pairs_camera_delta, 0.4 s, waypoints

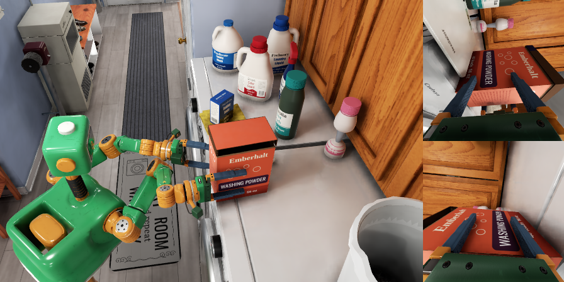R 90 125 976, 97 -16 17, -1 71 70, 80. L 7 54 1056, 98 14 -16, -1 -72 -70, 80. Camera 2240, -1 -71 -70

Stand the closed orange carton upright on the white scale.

R: position x=-3 y=-2 z=+3 rotation rx=+0.1 ry=+0.0 rz=+0.0 | L: position x=+2 y=+2 z=-3 rotation rx=-0.2 ry=+0.1 rz=+0.1
